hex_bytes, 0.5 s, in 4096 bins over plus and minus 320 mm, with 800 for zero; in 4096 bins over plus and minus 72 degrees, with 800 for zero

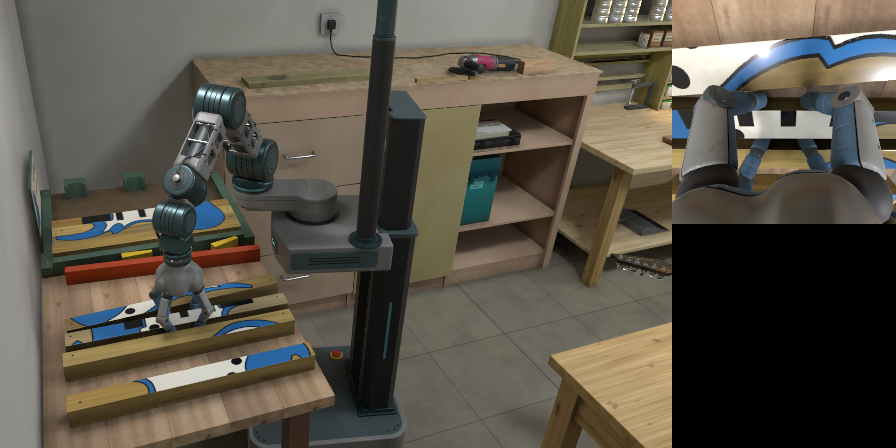R -300 910 1138, 0 100 0, 92 0 -38, 66, tips 0 -43 157, 42 0 157, 0 42 157, -42 0 156. Base. Camera 1770, 3 49 87, 100 -6 0

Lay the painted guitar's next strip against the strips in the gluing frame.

7D77D56EB800800800B1580081C7F97CF8007F38007CD7F282F8007F0800800800
